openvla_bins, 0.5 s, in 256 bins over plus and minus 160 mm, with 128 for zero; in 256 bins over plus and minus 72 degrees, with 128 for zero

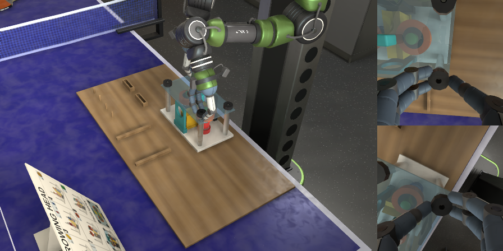R 13 -186 1336, 1 73 68, 43 -62 66, 21, tips 0 -19 144, 12 19 146, -12 19 146. L 39 -41 1172, -3 73 69, 51 60 -62, 20, tips 0 19 144, 12 -19 146, -12 -18 146. Base. Camera 901, 2 -75 -66

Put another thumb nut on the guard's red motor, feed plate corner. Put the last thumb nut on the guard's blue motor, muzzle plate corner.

128 129 129 128 128 128 12 128 128 129 128 127 127 128 127 127 128 129 129 128 128 128 12 128 128 128 128 128 128 128 128 128 128 128 128
